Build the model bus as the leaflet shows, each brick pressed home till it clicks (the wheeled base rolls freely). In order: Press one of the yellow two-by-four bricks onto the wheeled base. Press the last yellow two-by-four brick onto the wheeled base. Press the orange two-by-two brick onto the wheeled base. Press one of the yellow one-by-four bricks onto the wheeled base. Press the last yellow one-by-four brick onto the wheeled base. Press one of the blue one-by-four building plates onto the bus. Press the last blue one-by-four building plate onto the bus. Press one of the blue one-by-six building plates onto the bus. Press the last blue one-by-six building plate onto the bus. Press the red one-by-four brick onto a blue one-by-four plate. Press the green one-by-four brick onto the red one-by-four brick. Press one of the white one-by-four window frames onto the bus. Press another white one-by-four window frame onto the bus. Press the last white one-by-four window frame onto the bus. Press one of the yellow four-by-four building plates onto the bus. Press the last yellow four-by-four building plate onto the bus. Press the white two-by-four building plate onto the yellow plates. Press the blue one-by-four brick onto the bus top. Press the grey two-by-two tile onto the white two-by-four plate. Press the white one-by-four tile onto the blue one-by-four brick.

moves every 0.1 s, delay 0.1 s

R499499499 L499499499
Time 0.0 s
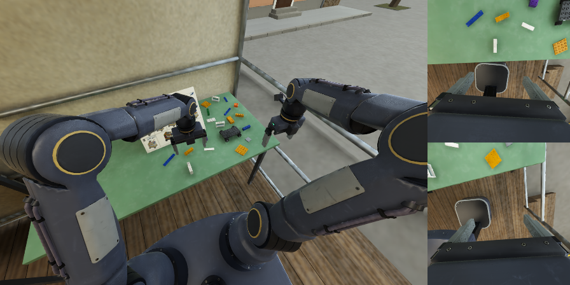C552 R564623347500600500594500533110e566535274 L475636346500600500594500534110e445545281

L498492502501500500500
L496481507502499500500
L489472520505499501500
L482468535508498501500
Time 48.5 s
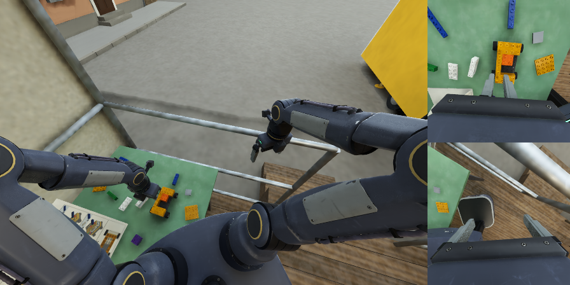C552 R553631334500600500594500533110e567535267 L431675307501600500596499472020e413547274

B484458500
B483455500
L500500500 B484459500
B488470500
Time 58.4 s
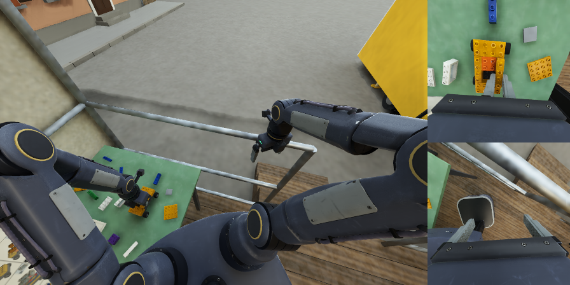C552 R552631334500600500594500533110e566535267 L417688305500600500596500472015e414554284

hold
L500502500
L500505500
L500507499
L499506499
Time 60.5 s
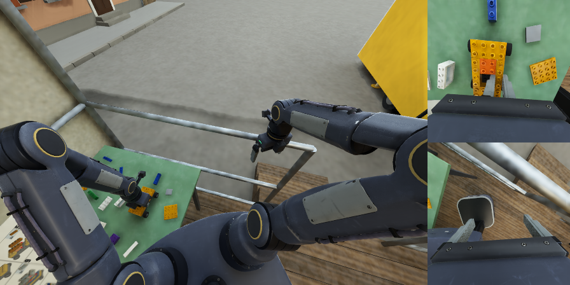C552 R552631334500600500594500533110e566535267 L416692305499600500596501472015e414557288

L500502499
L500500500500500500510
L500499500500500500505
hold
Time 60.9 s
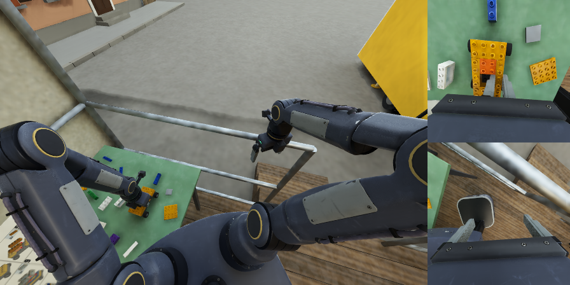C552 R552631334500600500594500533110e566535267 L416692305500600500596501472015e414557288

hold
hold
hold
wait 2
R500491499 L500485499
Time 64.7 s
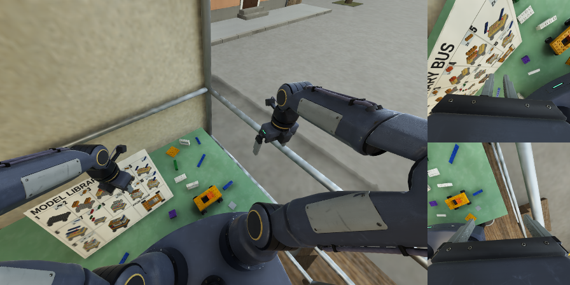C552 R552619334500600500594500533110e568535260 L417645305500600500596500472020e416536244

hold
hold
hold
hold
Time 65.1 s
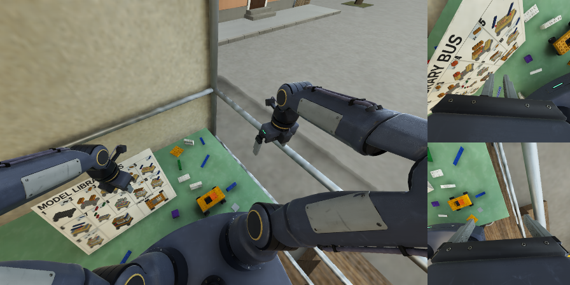C552 R552619334500600500594500533110e566535262 L416645305500600500596501472020e415536244

hold
R492498507 L503492498498494501500
R483497517500500500460 L508485498495486501480
R473503529500499500460 L514488498491477501500
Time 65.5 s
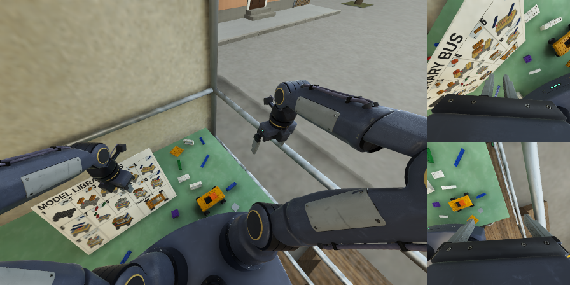C552 R550618337500600500594500533110e567535263 L417643305499600498598501478020e416536244

R465511537500499500460 L519496498487469500500
R460518542 L523503498485465498500
R459521543501499500460 L526508498485464497500
R460523542501499500460 L528511497486464495500
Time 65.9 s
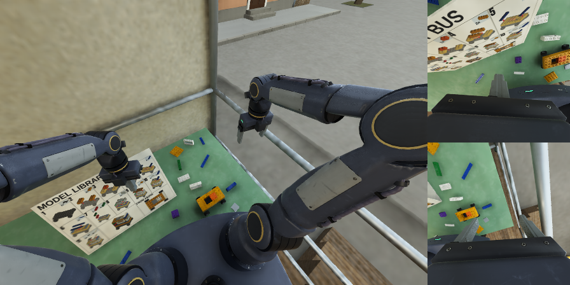C552 R535624353500600499594500534084e566536283 L426641304505598480597500523000e418537251

R461524540501499501460 L530513498487464493500
R462526539501499501460 L532517499488464491500
R461528540501499500473 L535520501489463489500
R463530539501499500500 L538522502491464488500
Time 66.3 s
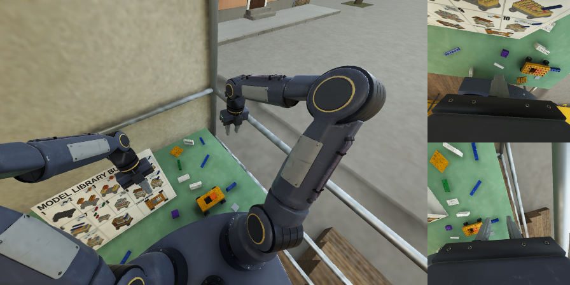C552 R519635370500600499593500536027e559543307 L439648304528591470572500569000e419540263

R463532538 L542526503492464487500
R465533537501499500500 L546531505494465486500
R466535537 L548535506496466486500
R466538536501499500500 L549539506498471488500
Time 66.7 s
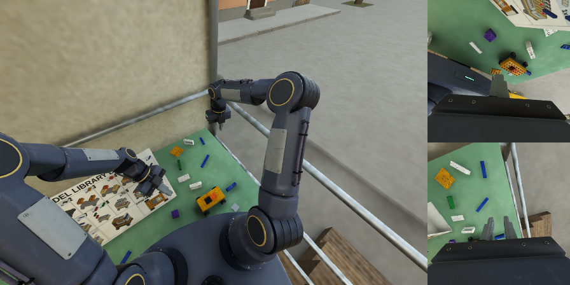C552 R503649386500600499593500537021e546555327 L458660306558580483528500596000e416546273

R468539534 L548540506500477491500
R471542532501499501500 L544538504501484494500
R473546531 L537534501501489496500
R476548527502499500500 L526526501
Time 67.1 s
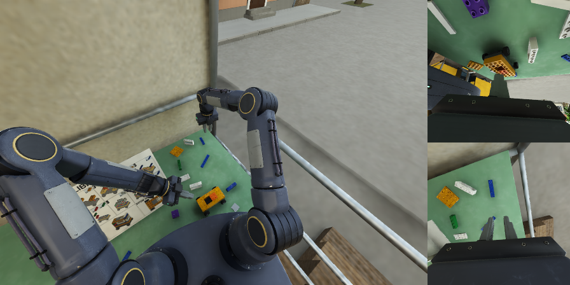C552 R490666401500600499592501538021e533573341 L477677308570572501498501600000e408562288

R479551523 L517519500501498499500
R485549517 L509510499
R491546511 L503503499
R496536506
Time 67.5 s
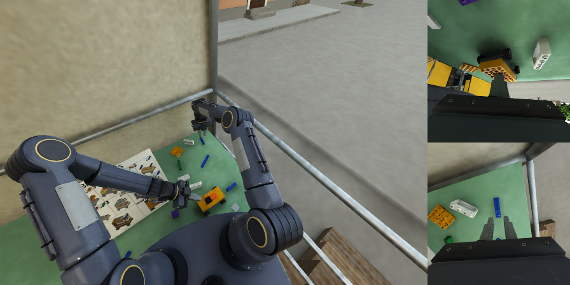C552 R481688409500600499592500539021e521596348 L483684308571571503494501600000e401576295

R499524503
R501512500
R501504499
hold
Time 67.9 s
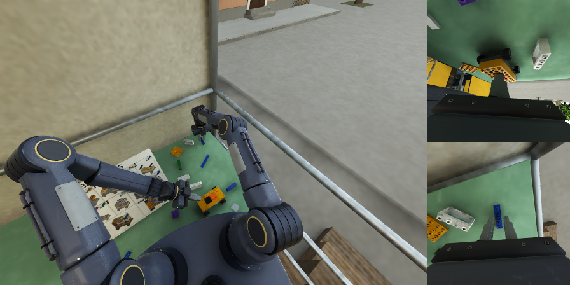C552 R481697410500600500592500539021e518606349 L483684308571571504494500600000e401576295

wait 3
R500503499500499500500
R500507498500498500500
R500508498500498500500
R500506499
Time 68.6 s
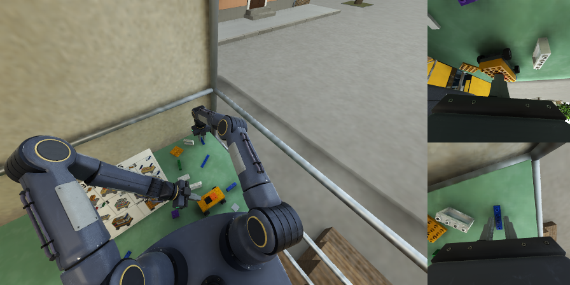C552 R480699411500600500592500540021e517607349 L483684308571571504494500600000e401576295

hold
hold
hold
R501499499500500500478
hold
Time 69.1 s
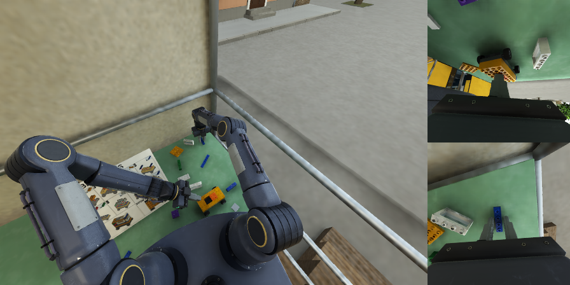C552 R480700411500600500591500541021e517609349 L483684308571571504494500600000e401576295

hold
hold
hold
hold
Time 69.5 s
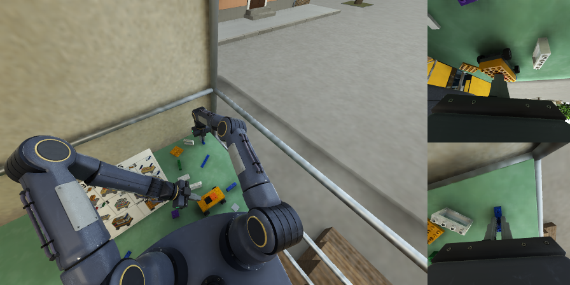C552 R480700411500600500591500541009e517609349 L483684308571571504494500600000e401576295

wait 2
R501487494500495500500
R503476487500489500500
R507472477500477500500e522460498
R511477466500467500500
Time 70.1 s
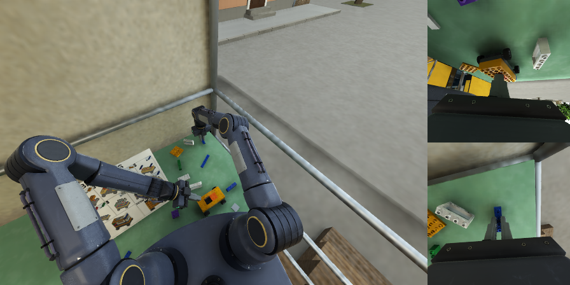C552 R481696408500600500588500548009e519602349 L483684308571571504494500600000e401576295

R512481462499462500500
R512485461499461500500
R512488461499461500500
R512489460500460500500
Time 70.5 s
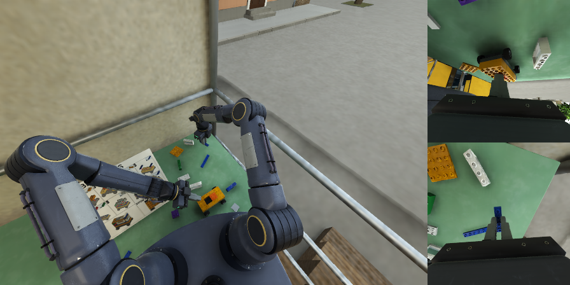C552 R485688394500600500552500585009e530585346 L483684308571571504495500600000e401576295

R511491461500461500500
R512492461499461500500
R512492461499461500500
R512493461500461499500e520488492
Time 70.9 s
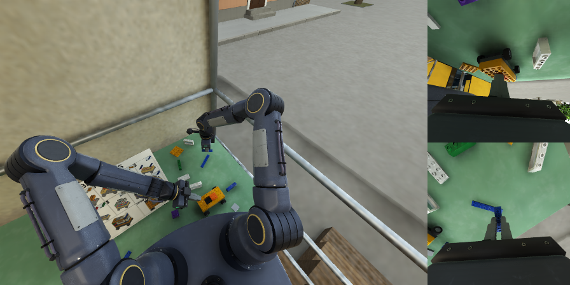C552 R490684377500600500496500600009e540575342 L483684308571571504495500600000e401576295

R512494460500460500500e520489492
R512495461500460500500e518489492
R511495462500461500500
R512496460500461499500
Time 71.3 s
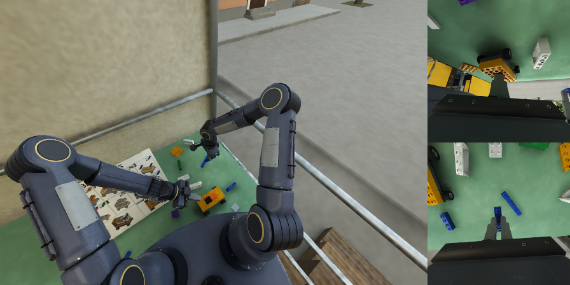C552 R495681361500600501442499581009e548569338 L483684308571571504495500600000e401576296

R512497460499460500500
R512497461499461500500
R512498461500461500500
R512499460500460500500
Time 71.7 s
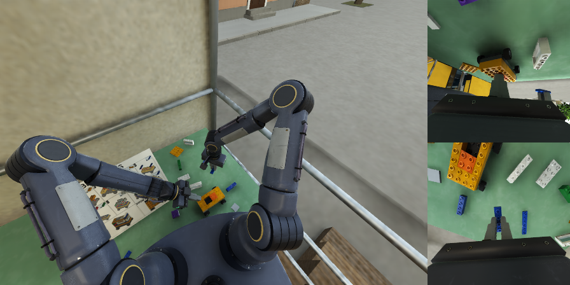C552 R500680345500600500407500536009e553565334 L483684308571571504495500600000e401576296

R512500460500460500500
R511501462499462500500e506499497
R510503464499464500500e504502500
R509506469500469500500
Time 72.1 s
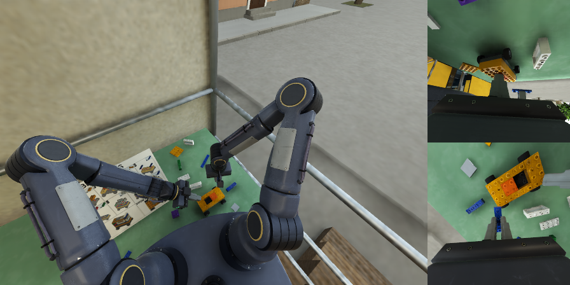C552 R505680329500600500402500479009e556562332 L483684309571571504494500600000e401576296

R507509477500478500500
R504511486500487500500
R502509493500494500500
R501505497
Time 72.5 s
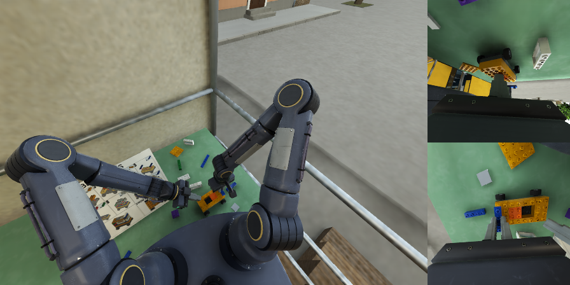C552 R508684319500600500415500447009e554564334 L483684309571571504494500600000e401576296

hold
R500500499500500500500
hold
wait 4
R499500500 L499501499501500500500
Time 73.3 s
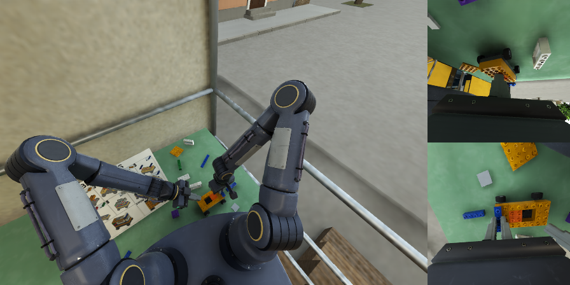C552 R508685319500600500416500445009e554565335 L483684308571571504494500600000e401576296

R498500500 L498503499
R498501499500499500500 L498504499
R499501499 L499503500
R500502499 L500503499
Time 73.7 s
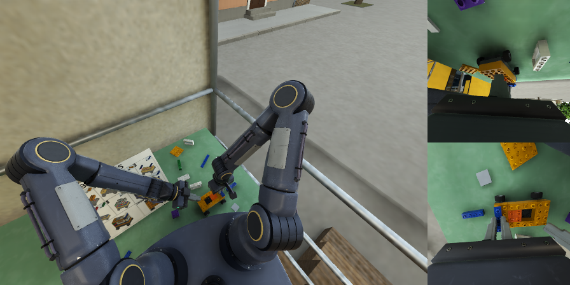C552 R507686319500600500417500445009e553566335 L482685308571571504494500600000e400578296

L501503499
R500502499 L501502499
R501503500 L500502499
R501505500
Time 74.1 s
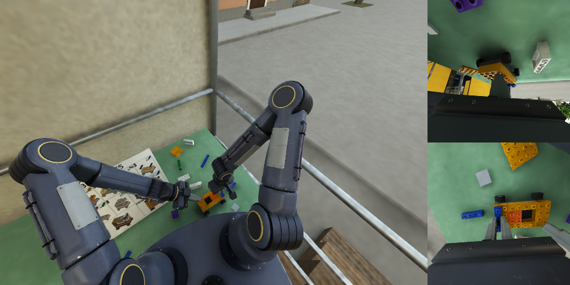C552 R507687319500600500417500445009e553567336 L483686308571571504495500600000e399580296

R502506499500500499500 L500502499
R502506499
hold
hold
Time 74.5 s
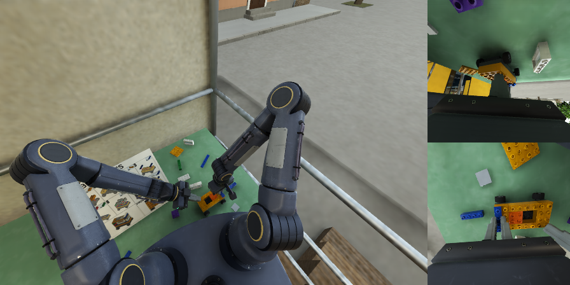C552 R508688319500600500417500444009e552568337 L483687309571570504495499600000e399580297

R501502499
R500500500500500500510
R500499500500500500505
hold
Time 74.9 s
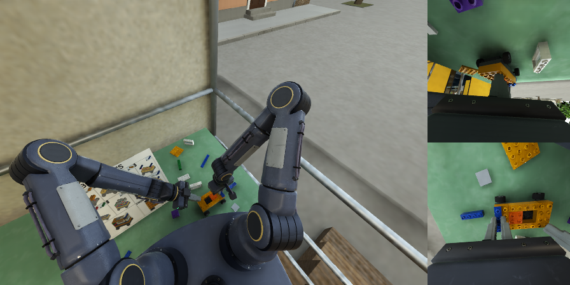C552 R507688319500600500417500444010e552567337 L483686309571570504495499600000e399580296

hold
hold
hold
hold
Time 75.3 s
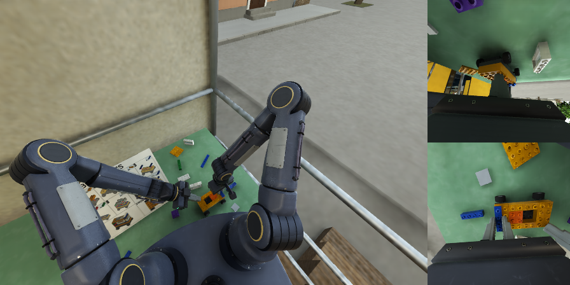C552 R507687319500600500417500444014e552567337 L483686309571570504495500600000e399580296

hold
R501487499500502500500 L498487500
R502473499500505500500 L495471501500501502500
R506460501501516500500 L489455504500504504500
R510457502500527500500 L481447508500507507500
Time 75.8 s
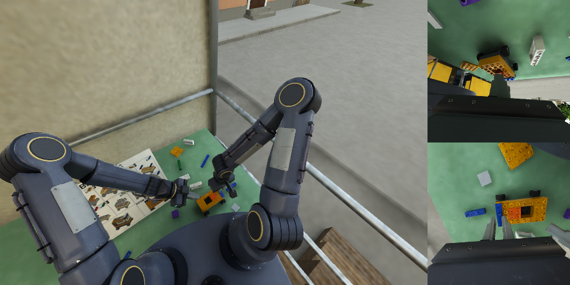C552 R508680319500600500414500449014e555562332 L481679309570572503496499600000e403571293

R512459503500534500500 L472443513500509509500
R512467503500537500500 L466445515500510511500
R512473504500538500500 L460450517500512513500
R512477505500537500500 L457454519501513514500
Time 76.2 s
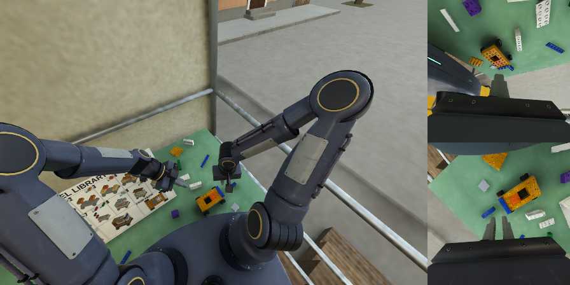C552 R513664321500600501400500497014e563548314 L469655315559580495509499600000e420546277

R513479505500537500500 L453456521502514514500
R513481504500537500500 L450457523503514515500
R513483503500537500500 L448461524504515516500
R513484503500538500500 L446464526505516516500
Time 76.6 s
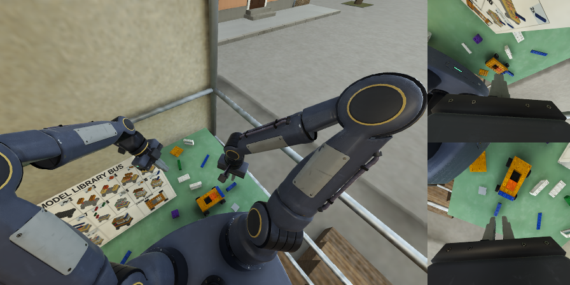C552 R518656323500600501414500550014e566541299 L449637325540591489529499596000e424540267

R513486504500536500500 L445470527506516516500
R513487504500536500500 L442475529507517517500
R513488504500537500500 L438482532509518517500
R513489503500537500500 L439493532510518516500
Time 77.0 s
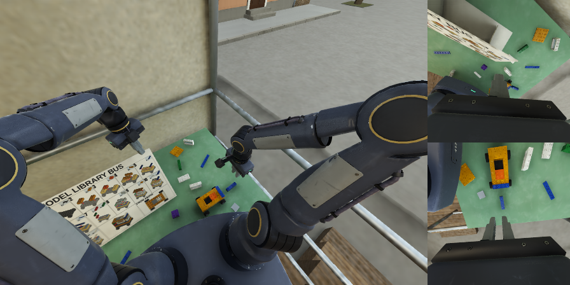C552 R524650325500600501453499588014e567538288 L425625337515599491551500586000e425540268

R513490503499537500500 L442511531511517515500
R513491503500536500500 L449529528510515513500
R512494503500533500500 L464543520507511509500
R510497503500528500500 L480548511505506505500
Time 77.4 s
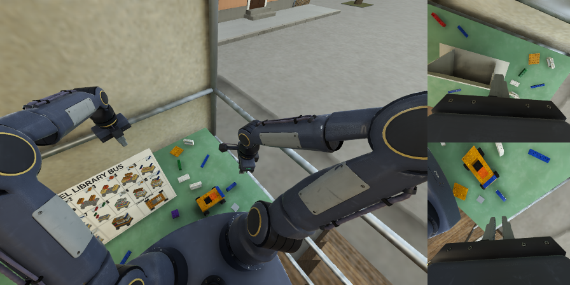C552 R529646326500600501504499600014e567536280 L403631349495600504569500573000e422544274

R507502502500521500500 L491542504503503503500
R505506500500513500500 L496531501
L499516499
R501501499500501500500
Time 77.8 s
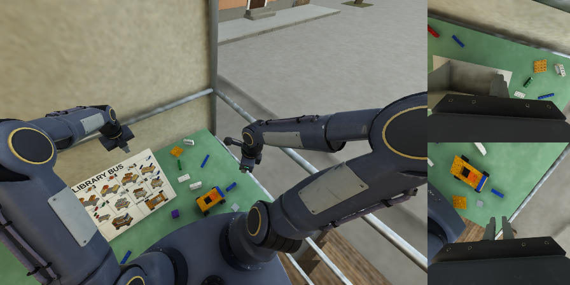C552 R532647327500600500531500595014e567536280 L399647351492599507572501570000e420549280

hold
hold
R498498498499507498500 L489500499
R495497497498516496486 L475502499500501500540
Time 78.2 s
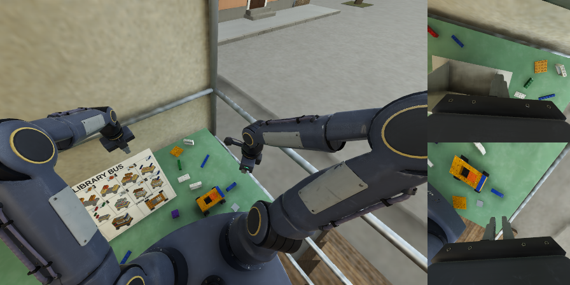C552 R532647327500600500532500595014e567536280 L399647351492599508572500570000e420549281

R492500495497525493500 L460508496500502500540
R490503493495531492500 L452515492500504500540
R489506492494535493500 L447521488500505499540
R489509491493537493500e498510534 L447524485499507499540
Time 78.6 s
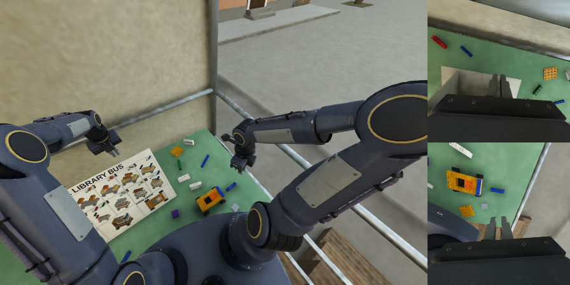C552 R529648325508599493566500576004e566537287 L382652349493599508575500567013e413553282

R488511490492538494500e498512535 L448526482499510499540
R487511491491538495500 L452529481499513499540
R486512491490538497500 L456533476498518499527
R486513491490536498500 L465538474497523499500
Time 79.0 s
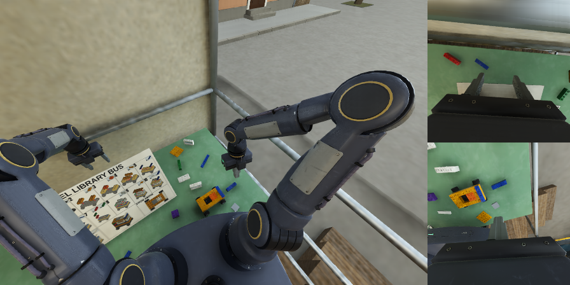C552 R523652322508597476595500530000e565542301 L360664342496600507584500554071e399562282

R486515491490537500500 L476545472496529499500
R485516492491537501500 L487549475496531499500
R484519493490538502500 L492549483497526499500
R483520493490537504500 L494544492498517499500
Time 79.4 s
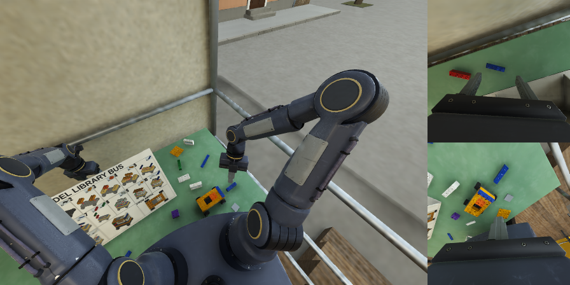C552 R517659318491592462597500476000e564546310 L351684331500600502599500515076e387573281

R483524494491537505500 L496533499499509500500
R484527495493536506500 L497523500
R486533496494532506500 L498511501
R489535498496526505500 L500503500
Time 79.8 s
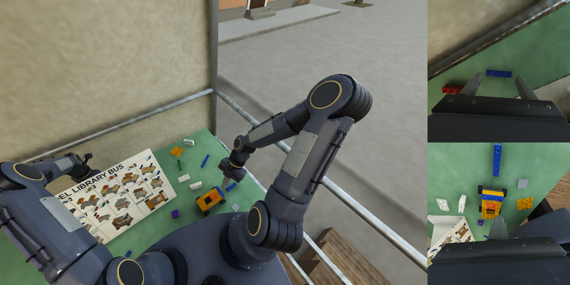C552 R510670316463585463571500430000e567552318 L349697331501600500600499504076e383585283

R494532499498517504500
R498523499499507502500
R499512499500502501500
hold
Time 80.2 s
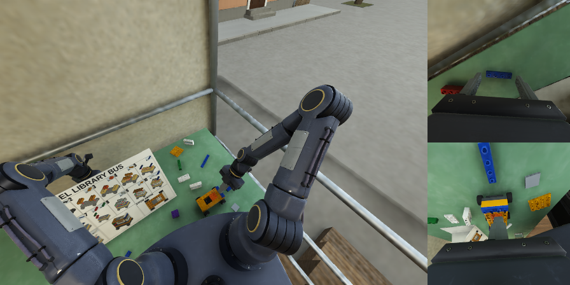C552 R507682316452582468555499416000e572565328 L349697331500600500600500504076e382585283

hold
R501499499
L501500499
L501505499
L501510499
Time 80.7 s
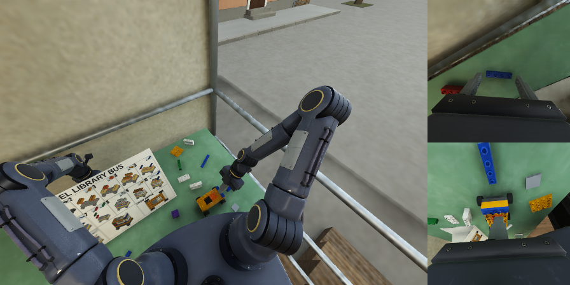C552 R507683316452582469555500416000e572566328 L349697331500600500600500504076e382585283

L500511499
L500508499
hold
hold
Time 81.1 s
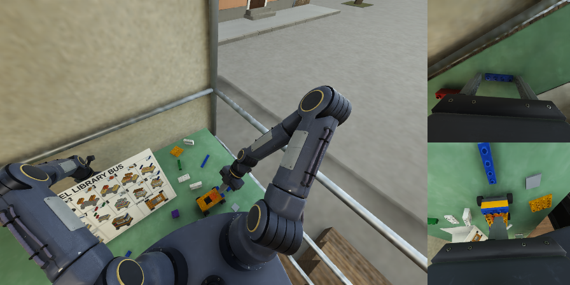C552 R507683316452582469555500416000e572566328 L349701331500600500600500504076e382588284

L501500500500501500460
L501500500500501500460
L501499499500500500460
L500499499500500500460
